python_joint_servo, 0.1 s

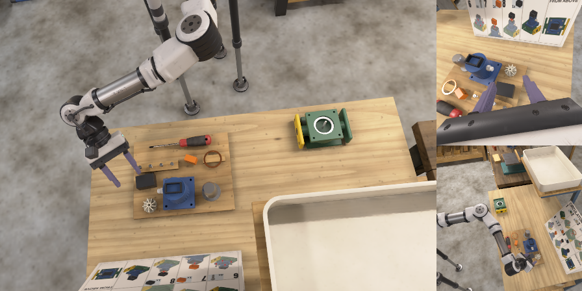R joints 16 97 105 84 125 91 -111, 717 -464 117, 71 9 -70, 13 -99 0, 56. Torso joints 663. Base. Camera 1072 -254 995, -34 6 -94, 43 90 -9
arm.servo_j([0.281, 1.687, 1.832, 1.467, 2.181, 1.584, -1.939])
arm.gripper.move(0.056)
torso.move(0.663)
base.move(0.000, 0.000, 0.000)

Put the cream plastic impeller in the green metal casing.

arm.servo_j([0.334, 1.662, 1.856, 1.374, 2.197, 1.608, -1.973])
